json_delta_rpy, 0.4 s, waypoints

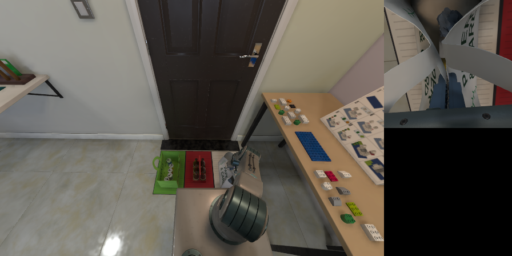R 490 -219 179, 0 0 -100, 1 100 0, 2. Base. Head 0 50. Camera 1 150 1370, 64 0 -77, 0 -100 0

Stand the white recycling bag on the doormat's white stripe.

{"arm": {"position": {"x": -0.1, "y": -0.2, "z": 0.8}, "grip": 0.00}, "base": {"forward": 0.1, "left": 0.0, "turn_left": 0.0}, "head": {"pan": 0.2, "tilt": -0.1}}
